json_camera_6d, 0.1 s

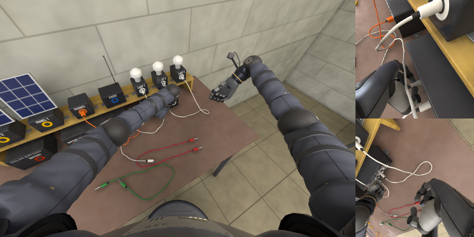R 156 -105 669, -84 54 -9, 9 31 95, 7, tips 17 31 106, 18 63 108, 7 44 74, -10 40 66, -21 39 60. L -96 -40 819, 11 18 98, 82 -57 1, 0, tips 17 -37 105, 18 -59 108, 7 -44 67, -10 -42 59, -22 -40 54. Base. Head 0 53. Camera 655, 0 -61 -80
{"right": {"position": [0.156, -0.105, 0.669], "rotation": [-0.536, -0.786, 0.308, 0.094, 0.307, 0.947], "gripper": 0.007, "thumb": [0.017, 0.031, 0.106], "index": [0.018, 0.063, 0.108], "middle": [0.007, 0.044, 0.074], "ring": [-0.010, 0.040, 0.066], "little": [-0.021, 0.039, 0.060]}, "left": {"position": [-0.096, -0.040, 0.819], "rotation": [-0.560, -0.801, 0.210, 0.820, -0.572, 0.008], "gripper": 0.000, "thumb": [0.017, -0.037, 0.105], "index": [0.018, -0.059, 0.108], "middle": [0.007, -0.044, 0.067], "ring": [-0.010, -0.042, 0.059], "little": [-0.022, -0.040, 0.054]}, "base": [0.000, 0.000, 0.000], "head": [0.000, 0.920]}

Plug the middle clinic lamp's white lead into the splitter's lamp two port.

{"right": {"position": [0.156, -0.105, 0.669], "rotation": [-0.536, -0.786, 0.308, 0.093, 0.307, 0.947], "gripper": 0.007, "thumb": [0.018, 0.031, 0.106], "index": [0.018, 0.062, 0.108], "middle": [0.007, 0.044, 0.073], "ring": [-0.010, 0.040, 0.066], "little": [-0.021, 0.039, 0.060]}, "left": {"position": [-0.096, -0.041, 0.820], "rotation": [-0.558, -0.803, 0.212, 0.822, -0.569, 0.008], "gripper": 0.008, "thumb": [0.018, -0.030, 0.108], "index": [0.017, -0.063, 0.108], "middle": [0.007, -0.044, 0.071], "ring": [-0.010, -0.041, 0.062], "little": [-0.021, -0.039, 0.059]}, "base": [0.000, 0.000, 0.000], "head": [0.000, 0.920]}
